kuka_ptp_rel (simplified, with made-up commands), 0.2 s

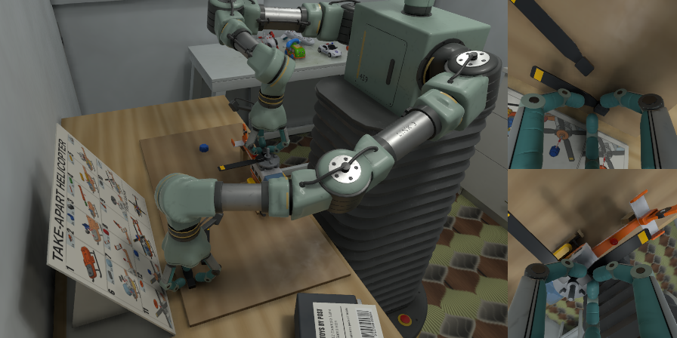R joints 96 17 -101 119 -123 105 46, 383 -51 125, 3 -13 -99, -92 -38 2, 13, tips 0 -18 133, 9 5 130, -13 8 133. L joints 71 17 -66 43 -145 105 139, 655 202 15, 0 -7 -100, -86 51 -4, 27, tips 0 21 133, 19 -10 132, -19 -11 132. Torso joints 355. Base. Camera 734 745 686, -31 -75 -58, -93 37 2

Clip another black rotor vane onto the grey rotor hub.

R: GRIP(0.5)
L: PTP_REL {A1 -0.05, A2 -0.10, A3 0.01, A4 -0.19, A5 0.02, A6 -0.15, A7 -0.02}
L: GRIP(26.8)
